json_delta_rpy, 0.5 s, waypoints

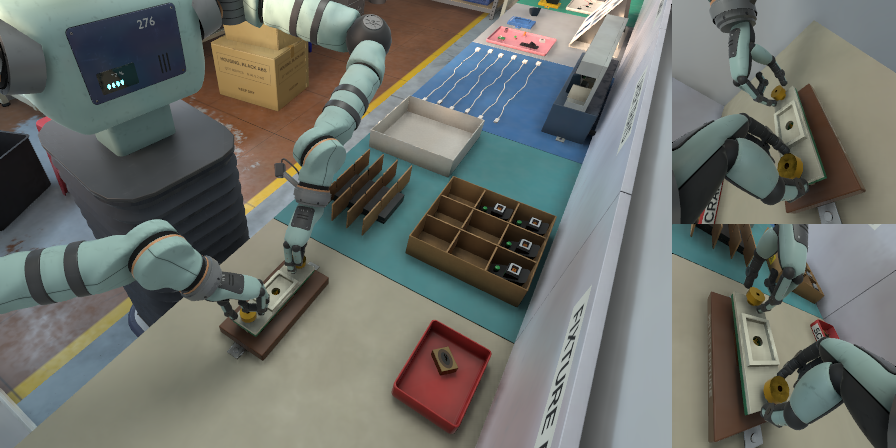R 476 -113 69, 0 -1 -100, 64 77 -1, 19, tips 11 17 104, 14 61 106, 5 36 59. L 455 26 69, -1 1 -100, -44 90 1, 20, tips 13 -17 104, 13 -63 106, 6 -36 59. Base. Camera 817 -309 657, -45 55 -71, 75 66 3

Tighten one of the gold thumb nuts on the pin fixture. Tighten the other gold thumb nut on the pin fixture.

{"right": {"position": {"x": 1.8, "y": 0.4, "z": 0.4}, "rotation": {"roll": 0.6, "pitch": 0.1, "yaw": 59.2}, "grip": 0.16, "thumb": {"thumb_x": 1.1, "thumb_y": 3.3, "thumb_z": 0.9}, "index": {"index_x": -1.2, "index_y": -5.1, "index_z": 0.0}, "middle": {"middle_x": 0.0, "middle_y": 0.0, "middle_z": 4.2}}, "left": {"position": {"x": 2.2, "y": 0.5, "z": 0.4}, "rotation": {"roll": 0.0, "pitch": -0.2, "yaw": 57.7}, "grip": 0.17, "thumb": {"thumb_x": 0.0, "thumb_y": -4.1, "thumb_z": 0.0}, "index": {"index_x": -0.4, "index_y": 5.8, "index_z": 0.0}, "middle": {"middle_x": -1.0, "middle_y": 0.0, "middle_z": 3.5}}}
